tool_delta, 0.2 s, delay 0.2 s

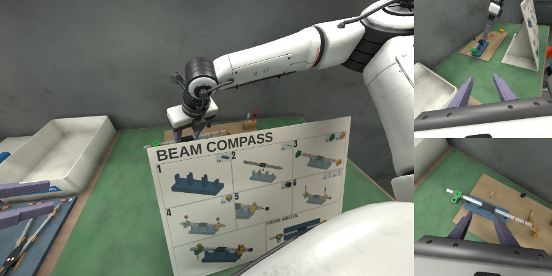R -70 336 380, -23 91 35, 84 1 54, 63. L -356 303 147, 58 57 58, 71 0 -70, 60. Base. Head -25 42. Camera 463, 0 67 75, 100 0 0

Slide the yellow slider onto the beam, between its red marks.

R470594478511500476500 L500500500500500500500 B500500500
